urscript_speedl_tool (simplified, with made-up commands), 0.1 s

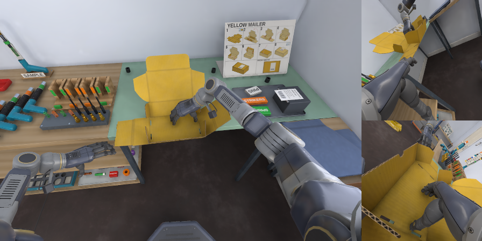R 18 624 494, -3 99 11, -99 -2 -14, 91, tips 14 -8 124, 21 99 125, 4 98 125, -12 99 122, -28 99 105. L -354 676 297, 24 96 15, -81 28 -52, 96, tips 15 36 107, 21 -130 107, 4 -130 108, -13 -131 104, -31 -125 83. Base. Camera 1399, 0 78 62, 100 0 0

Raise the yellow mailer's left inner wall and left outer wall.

right: speedl(in_tool([0.000, 0.000, 0.000, 0.00, 0.00, 0.00]), a=5)
right: rq_move(54)
right: set_thumb([0.000, 0.000, 0.000])
right: set_index([0.000, 0.000, 0.000])
right: set_middle([0.000, 0.000, 0.000])
right: set_ring([0.000, 0.000, 0.000])
right: set_little([0.000, 0.000, 0.000])
left: speedl(in_tool([0.006, -0.005, 0.095, 0.00, 0.00, 0.00]), a=5)
left: rq_move(0)
left: set_thumb([0.000, 0.000, 0.000])
left: set_index([0.000, 0.000, 0.000])
left: set_middle([0.000, 0.000, 0.000])
left: set_ring([0.000, 0.000, 0.000])
left: set_little([0.000, 0.000, 0.000])
set_base([0.000, 0.000, 0.00])
